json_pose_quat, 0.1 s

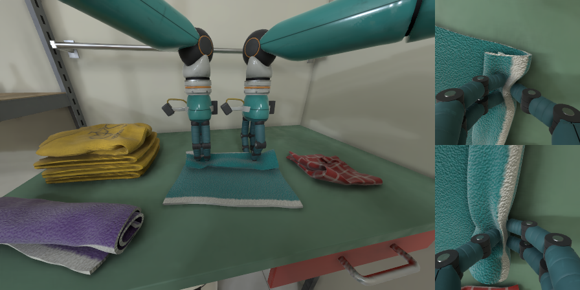R 552 -93 892, -6 -1 -100, 99 13 -6, 5, tips 0 -16 145, 12 6 148, -12 5 149. L 544 39 893, -6 -2 -100, 99 11 -6, 6, tips 0 13 145, 12 -10 146, -12 -12 147. Base. Head 0 24. Camera 200 0 1071, 91 0 -41, 0 -100 0
{"right": {"position": [0.552, -0.093, 0.892], "rotation": [0.019, -0.658, -0.752, 0.024], "gripper": 0.005, "thumb": [0.000, -0.016, 0.145], "index": [0.012, 0.006, 0.148], "middle": [-0.012, 0.005, 0.149]}, "left": {"position": [0.544, 0.039, 0.893], "rotation": [0.015, -0.666, -0.745, 0.025], "gripper": 0.006, "thumb": [0.000, 0.013, 0.145], "index": [0.012, -0.010, 0.146], "middle": [-0.012, -0.012, 0.147]}, "base": [0.000, 0.000, 0.000], "head": [-0.002, 0.418]}

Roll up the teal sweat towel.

{"right": {"position": [0.555, -0.093, 0.892], "rotation": [0.017, -0.656, -0.755, 0.023], "gripper": 0.000, "thumb": [0.000, -0.005, 0.141], "index": [0.012, -0.004, 0.143], "middle": [-0.012, -0.008, 0.142]}, "left": {"position": [0.546, 0.040, 0.892], "rotation": [0.013, -0.664, -0.747, 0.024], "gripper": 0.000, "thumb": [0.000, 0.002, 0.140], "index": [0.012, -0.003, 0.143], "middle": [-0.012, -0.002, 0.144]}}
